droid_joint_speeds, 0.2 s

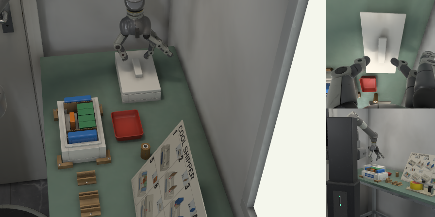R joints -24 61 -41 77 24 66 -9, 723 -6 136, 1 -2 -100, 83 -55 2, 57, tips 0 -42 176, 30 115 165, 0 39 179, -30 124 157. Torso joints 873. Base. Camera -331 -1225 1394, 51 51 -69, 74 -67 4

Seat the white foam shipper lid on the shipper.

[0.05, 0.13, 0.06, -0.12, 0.05, -0.07, -0.01, 0.62, 0.000, 0.000, 0.000, 0.000, 0.005, -0.002, 0.000, 0.000, 0.000, 0.000, 0.000, 0.000, 0.000, 0.000, 0.000, 0.00]
